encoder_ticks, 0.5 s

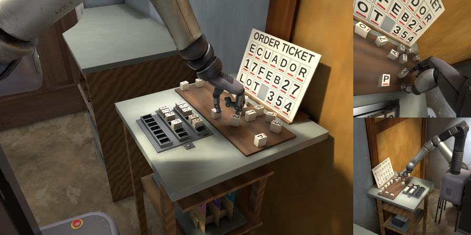R joints 128 18 23 103 75 44 -63, 552 -154 859, 0 0 -100, 85 -53 0, 22, tips 12 15 105, 13 63 105, 6 36 62, -8 34 55. Torso joints 730. Base. Camera 210 -701 1261, 28 78 -55, 93 -36 -2
3504,2248,2311,3220,2905,2552,1333,22,12,15,105,13,63,105,6,36,62,-8,34,55,730,0,0,2048

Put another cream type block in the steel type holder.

3461,2228,2321,3135,2969,2576,1324,22,12,15,105,13,63,105,6,37,62,-8,34,55,730,0,0,2048
